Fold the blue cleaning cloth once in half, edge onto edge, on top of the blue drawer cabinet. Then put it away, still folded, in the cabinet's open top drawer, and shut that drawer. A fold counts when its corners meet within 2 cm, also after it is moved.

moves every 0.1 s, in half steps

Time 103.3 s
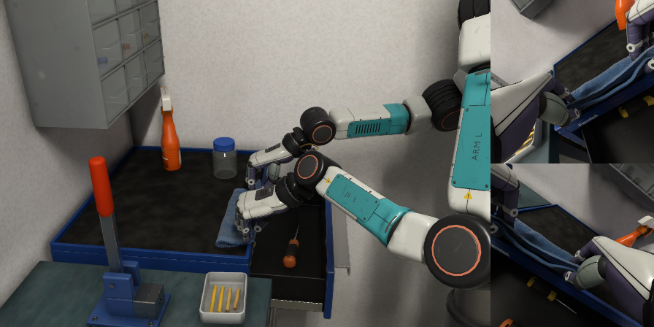C526 R506644498479597489403481513001t516542623i521560622m504554625r487550619l473552607e621596513 L500644459483597515597519486000t516459623i521441622m503447625r488452620l472449606e575598377

R498484500 L498486500
R496472501e493486523 L496472499e485490491
R496466501e491478535 L496466499
R498468502e493478535 L498468502500500502500
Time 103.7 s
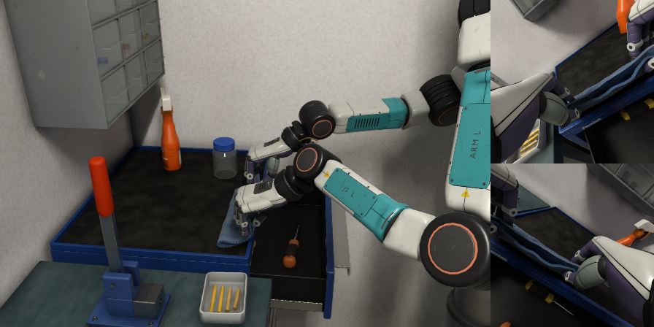C526 R506639498479597489403481513000t516542623i521560622m504554625r487550619l473552607e620593517 L500639459483597515597519486000t516459623i521441622m503447625r488452620l472449606e573597375

R500466500500500502500e495480534 L500464500
R502460498499500504500e499482535 L502460498502500502500
R506458499499500504500e505488527 L505460497501500504500
R508458500501500504500 L508460500501500506500
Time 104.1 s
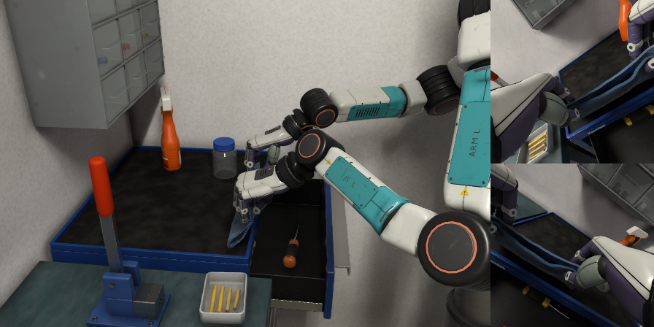C526 R506631498477597489403479513000t516542623i521560622m504554625r487550619l473552607e620589524 L500631459481597515597521486000t516459623i521441622m503447625r488452620l472449606e572595374

R508462500501500504500 L508462500
R506470499499500504500 L506468499499500504500
R502482498 L502482498
hold
